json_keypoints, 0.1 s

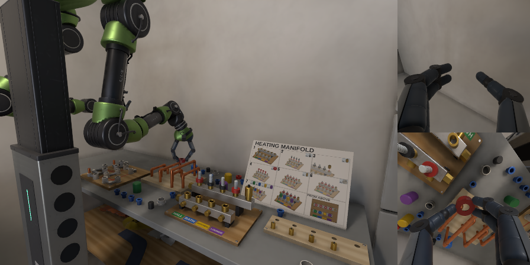R 354 -232 194, -5 4 -100, -70 71 6, 25, tips 0 -21 144, 12 23 146, -12 21 146. L 393 221 480, 88 0 47, 47 0 -88, 44, tips 0 31 145, 12 -30 147, -12 -30 147. Base. Camera -390 -838 481, 81 56 -17, 57 -82 0
{"right": {"points": [359.1, -236.5, 313.8, 369.7, -247.6, 192.6, 337.6, -215.4, 195.4], "thumb": [0.0, -20.6, 144.3], "index": [11.5, 22.9, 146.2], "middle": [-11.5, 21.1, 146.0]}, "left": {"points": [286.6, 221.4, 423.7, 407.7, 221.3, 451.2, 377.7, 221.3, 508.2], "thumb": [0.0, 31.5, 145.4], "index": [11.5, -30.0, 146.7], "middle": [-11.5, -30.0, 146.7]}, "base": [0.0, 0.0, 0.000]}

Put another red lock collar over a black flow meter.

{"right": {"points": [383.8, -308.1, 322.5, 390.1, -314.4, 201.8, 368.2, -293.1, 203.5], "thumb": [0.0, -1.6, 137.2], "index": [11.5, 5.5, 140.7], "middle": [-11.5, 6.1, 140.9]}, "left": {"points": [286.9, 221.2, 423.6, 408.0, 221.2, 451.1, 377.9, 221.2, 508.2], "thumb": [0.0, 31.7, 145.4], "index": [11.5, -30.3, 146.8], "middle": [-11.5, -30.3, 146.8]}, "base": [-0.1, 0.0, 0.000]}
